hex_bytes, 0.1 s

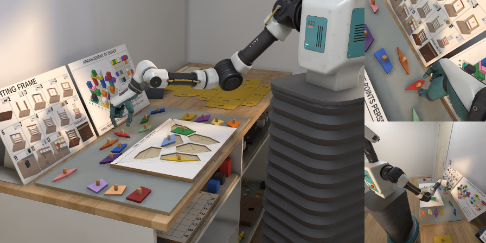R -229 643 1730, 0 100 0, -99 0 -15, 18, tips 15 24 125, 15 70 126, 7 43 74, -10 40 66, -22 39 59. Base. Camera 1567, 0 34 94, 100 0 0

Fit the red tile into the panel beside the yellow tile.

7FD80184080080280ED787FF8268008017D6800800800800800800800800800800800800800
